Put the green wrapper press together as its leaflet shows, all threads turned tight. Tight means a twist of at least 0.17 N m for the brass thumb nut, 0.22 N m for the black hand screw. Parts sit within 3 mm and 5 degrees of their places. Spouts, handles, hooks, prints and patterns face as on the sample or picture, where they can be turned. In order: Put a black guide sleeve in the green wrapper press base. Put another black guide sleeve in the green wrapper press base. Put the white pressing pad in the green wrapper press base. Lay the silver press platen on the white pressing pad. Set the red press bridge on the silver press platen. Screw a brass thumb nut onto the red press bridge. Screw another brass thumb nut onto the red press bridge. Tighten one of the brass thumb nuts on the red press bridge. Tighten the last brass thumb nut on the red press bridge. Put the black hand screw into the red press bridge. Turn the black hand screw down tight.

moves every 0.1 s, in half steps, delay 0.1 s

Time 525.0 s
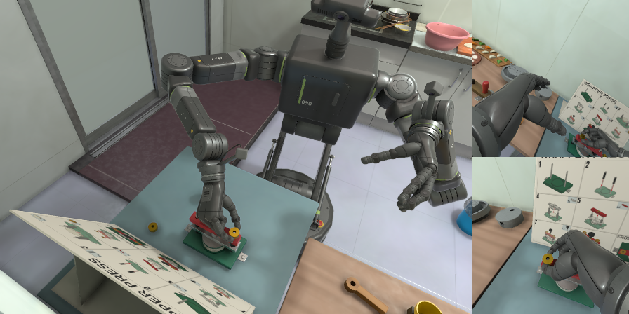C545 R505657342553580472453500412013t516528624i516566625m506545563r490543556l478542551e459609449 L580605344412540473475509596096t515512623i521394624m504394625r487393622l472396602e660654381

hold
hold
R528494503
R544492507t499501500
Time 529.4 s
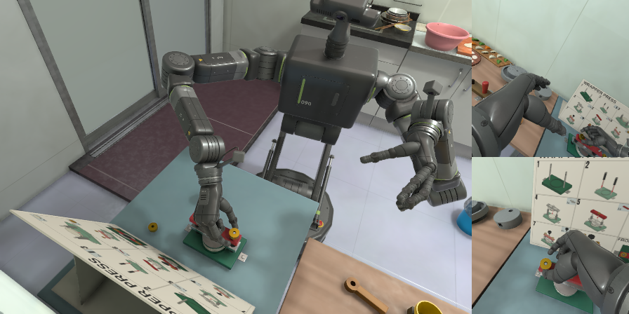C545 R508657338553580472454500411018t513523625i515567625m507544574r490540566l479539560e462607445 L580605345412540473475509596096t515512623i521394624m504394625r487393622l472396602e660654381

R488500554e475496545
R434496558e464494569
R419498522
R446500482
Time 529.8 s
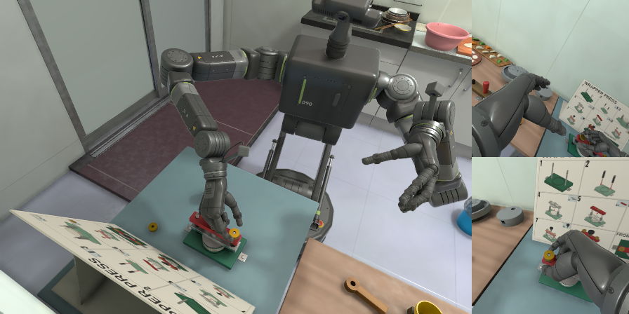C545 R502658346553580472453500412016t515526624i515570626m507544574r490540566l479539560e458606454 L580605344412540473475509596096t515512623i521394624m504394625r487393622l472396602e660654381

R513496448
R568498446
R581498482e525492459
R557502522e504494494
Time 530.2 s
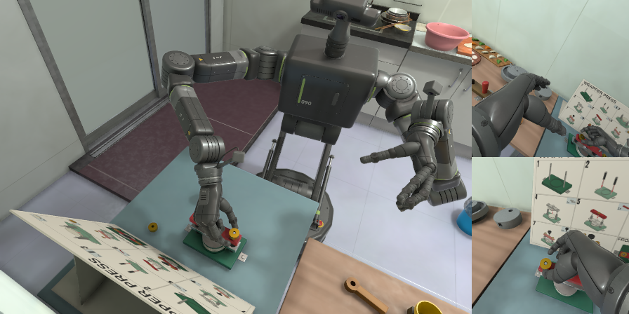C545 R508657338553580472454500411018t513523625i515567625m507544574r490540566l479539560e462607445 L580605345412540473475509596096t515512623i521394624m504394625r487393622l472396602e660654381

R488500554e475494545
R434496558e464500565
R421496522
R448498483
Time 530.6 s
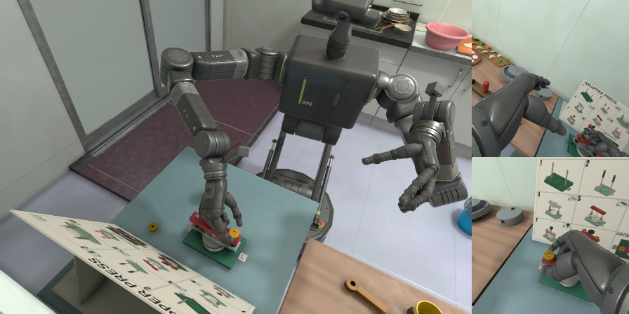C545 R502658346553580472453500412016t515526624i515570626m507544574r490540566l479539560e458606453 L580605344412540473475509596096t515512623i521394624m504394625r487393622l472396602e660654381

R513496448
R568500446
R581500482e525490461
R557502522
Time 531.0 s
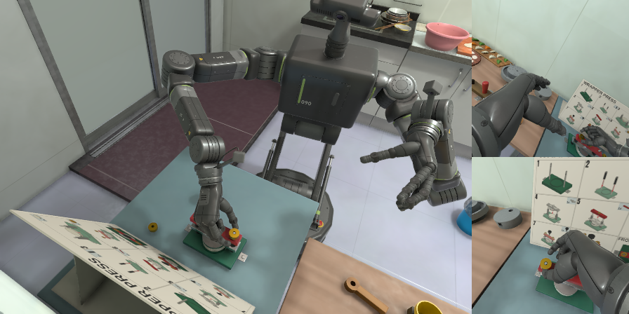C545 R506658339553580472453500411021t512520625i515567625m507544574r490540566l479539560e461606447 L580605345412540473475509596096t515512623i521394624m504394625r487393622l472396602e660654381

R486498554
R432496558
R419496522
R448500483e502500496
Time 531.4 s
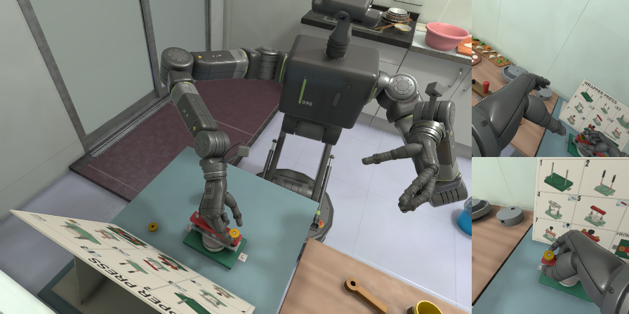C545 R504658345553580472453500412018t515526625i515573626m507544574r490540566l479539560e459606451 L580605344412540473475509596096t515512623i521394624m504394625r487393622l472396602e660654381

R513498448e527494451
R566500444e540494431
R569496474e527494455
R542502505t507507500
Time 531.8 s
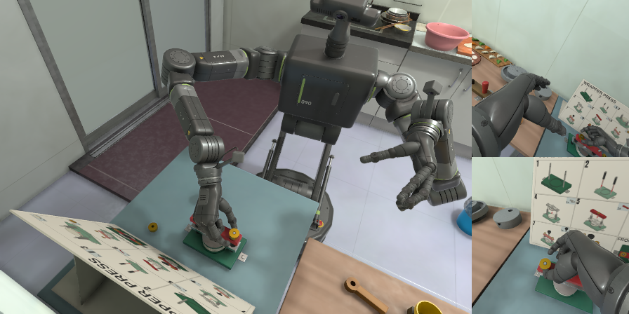C545 R507658338553580472454500411019t513522625i515567625m507544574r490540566l479539560e463605445 L580605345412540473475509596096t515512623i521394624m504394625r487393622l472396602e660654381

R493498526t503505499
R473496529t501501500
R475494519
hold
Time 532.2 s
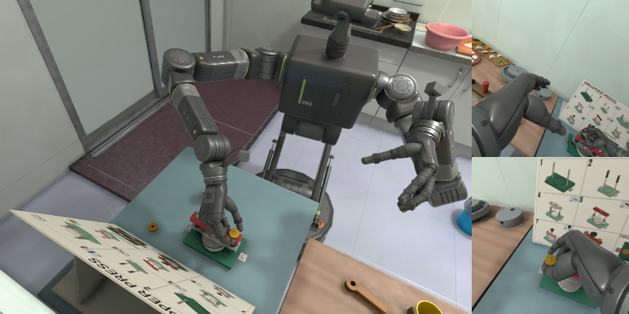C545 R506658342553580472453500412014t516526624i515567625m507544574r490540566l479539560e461605448 L580605344412540473475509596096t515512623i521394624m504394625r487393622l472396602e660654381

R500498502
hold
hold
hold
R524498501
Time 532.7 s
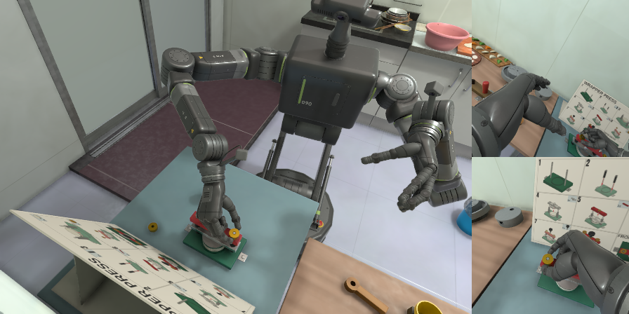C545 R505658342553580472453500412015t515526625i515568625m507544574r490540566l479539560e460605449 L580605344412540473475509596096t515512623i521394624m504394625r487393622l472396602e660654381

R536498503
R505498518
R455498533e479496541
R435498518
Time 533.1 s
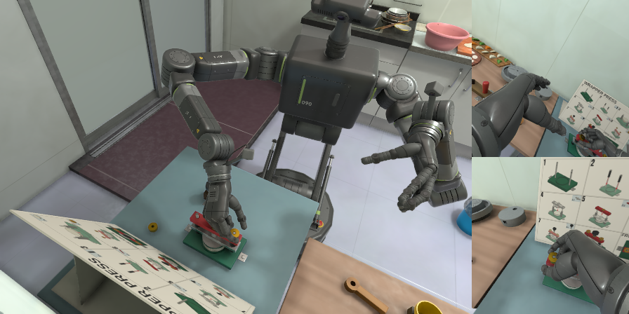C545 R508658343553580472453500412017t515526625i515571626m507544574r490540566l479539560e461605448 L580605344412540473475509596096t515512623i521394624m504394625r487393622l472396602e660654381

R456498491
R513498460
R559500454
R569498482e523494463
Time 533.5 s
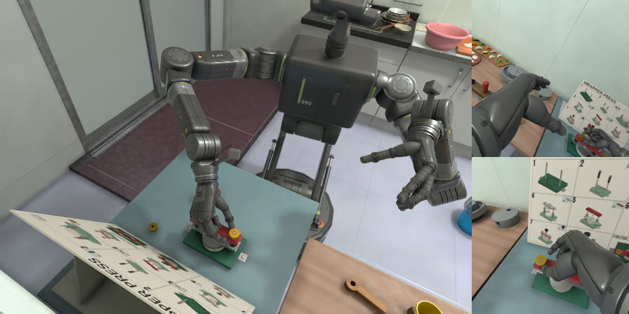C545 R502658341553580472453500412017t513523625i515567625m507544574r490540566l479539560e460605450 L580605345412540473475509596096t515512623i521394624m504394625r487393622l472396602e660654381

R546496515t503506499e504490496
R487496544e479494537
R441496550t500501500e468500557
R431498522
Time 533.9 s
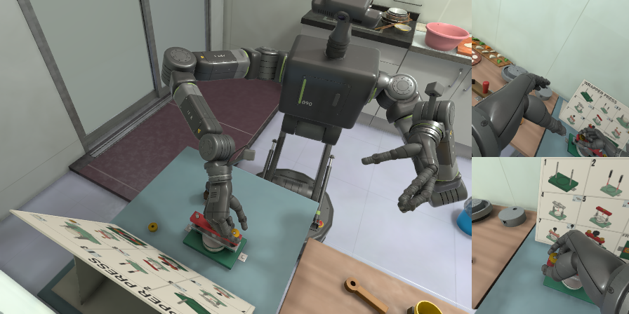C545 R508658343553580472453500412016t515526624i515571626m507544574r490540566l479539560e461604448 L580605344412540473475509596096t515512623i521394624m504394625r487393622l472396602e660654381

R454500489
R515498460
R561498454
R571498482e523494463
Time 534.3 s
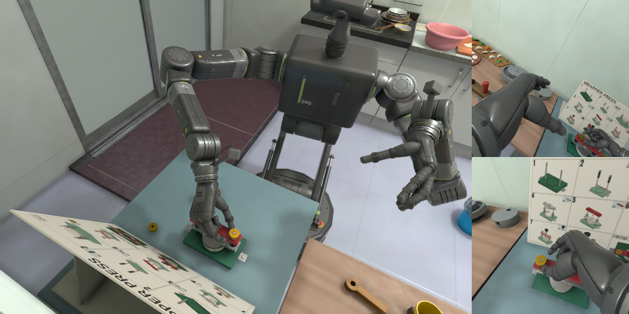C545 R502658341553580472453500412016t512525624i515567625m507544574r490540566l479539560e460605450 L580605345412540473475509596096t515512623i521394624m504394625r487393622l472396602e660654381

R552500513e506492492
R489500540t504503500e481496533
R441496548t501501500e468498557
R431496522
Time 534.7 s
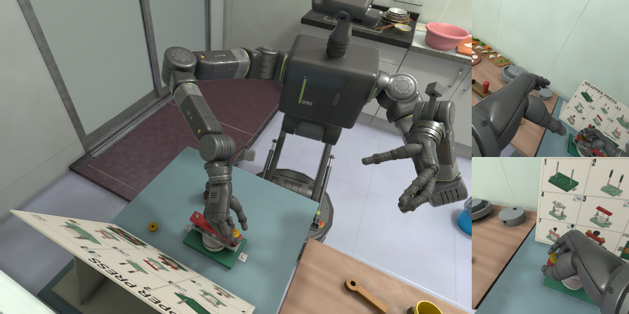C545 R508658343553580472453500412016t515526625i515570626m507544574r490540566l479539560e461603447 L581605344412540473475509596096t515512623i521394624m504394625r487393622l472396602e660654381

R450500491
R513496460
R559500454
R563498478
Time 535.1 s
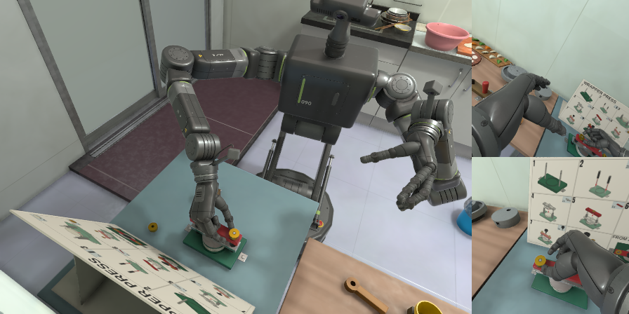C545 R502658341553580472453500412017t513524625i515567625m507544574r490540566l479539560e460604450 L580605345412540473475509596096t515512623i521394624m504394625r487393622l472396602e660654381

R534496503e506492492
R493498522t503504499
R473496525
hold
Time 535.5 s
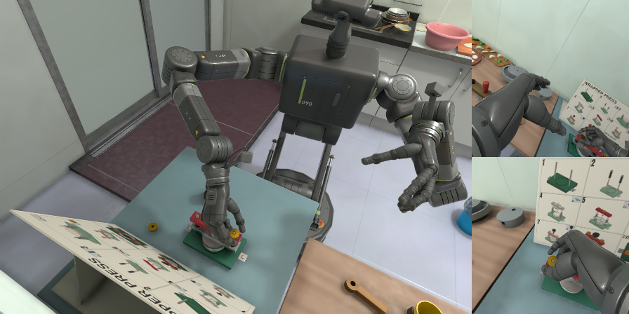C545 R506658341553580472453500412014t515527624i515567625m507544574r490540566l479539560e461603448 L580605344412540473475509596096t515512623i521394624m504394625r487393622l472396602e660654381

Rt500499500
hold
hold
hold
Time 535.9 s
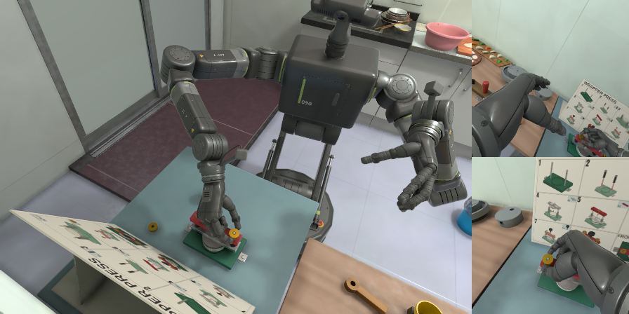C545 R505658342553580472453500412015t515526624i515567625m507544574r490540566l479539560e461603449 L580605344412540473475509596096t515512623i521394624m504394625r487393622l472396602e660654381

R500496502t500497500i500504500
R500494502t500495500i500506500
R494482506
R488468510
R476448515500504500500
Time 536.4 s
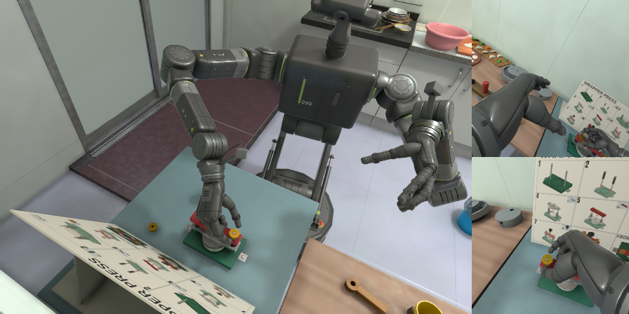C545 R504655342553580472453500412022t515521624i515573625m507544574r490540566l479539560e460602450 L580605344412540473475509596096t515512623i521394624m504394625r487393622l472396602e660654381

R465440521500512500500
R445446530498522498500e483480546
R431464538498532498500e481486551
R417486542498538498500e478498555
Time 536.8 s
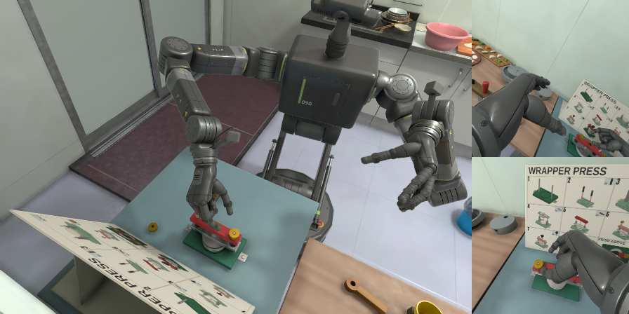C545 R495646347550579465443500418023t515521624i515573625m507544574r490540566l479539560e457599458 L580605344412540473475509596096t515512623i521394624m504394625r487393622l472396602e660654381

R415500544498542498500e478508555
R415514542498542498500e481518549
R417520542496542498500e483520546
R421526540496540500500
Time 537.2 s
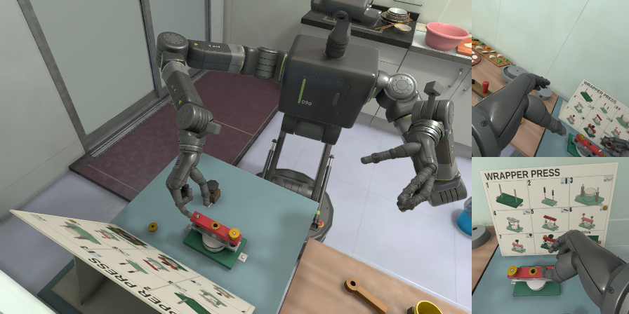C545 R480647353541578453425500434023t515521624i515573625m507544574r490540566l479539560e454600466 L580605344412540473475509596096t515512623i521394624m504394625r487393622l472396602e660654381

R421534538498540500500
R421538536498540498500
R423540534498540498500
R425544532498542498500e496520512
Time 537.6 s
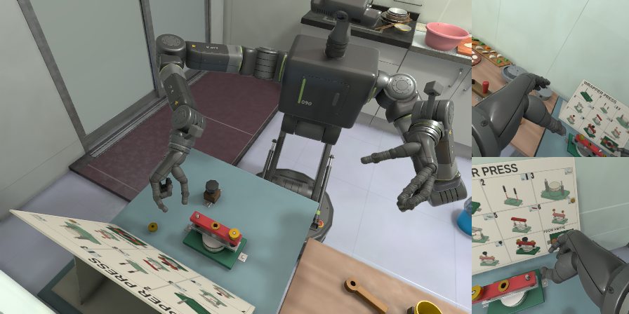C545 R464654360528577442410499455023t515521624i515573625m507544574r490540566l479539560e452605473 L580605344412540473475509596096t515512623i521394624m504394625r487393622l472396602e660654381

R429548528498540500500e498516504
R439550522498534500500
R452552517498526500500
R468540505498516500500
